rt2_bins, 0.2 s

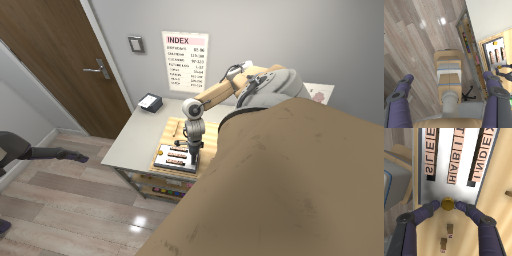R 213 -369 62, 0 0 -100, 43 -90 0, 29, tips 0 -23 146, 0 22 146. L 347 -2 409, 0 0 -100, 0 -100 0, 126, tips 0 75 146, 0 -74 147. Base. Head -60 50. Camera 54 -70 698, 32 -56 -77, -87 -50 0

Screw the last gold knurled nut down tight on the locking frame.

0 128 128 128 128 128 131 196 128 128 128 128 128 128 128 128 128 128 128 128 0 128 128 128 128 128 128 128 128 128 128 128
